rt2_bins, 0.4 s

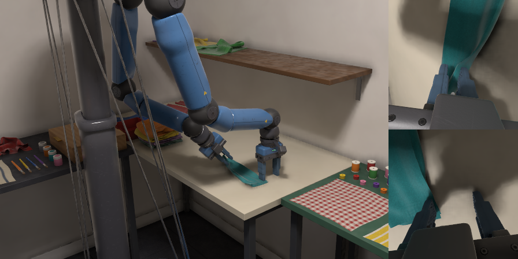R 481 -96 14, 0 0 -100, 98 19 0, 58. L 380 61 36, 65 7 -75, -75 -9 -66, 18. Base. Camera -301 -1428 766, 32 88 -34, 93 -36 -5

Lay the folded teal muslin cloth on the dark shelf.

0 128 128 128 128 128 128 98 126 128 124 124 159 128 255 128 128 128
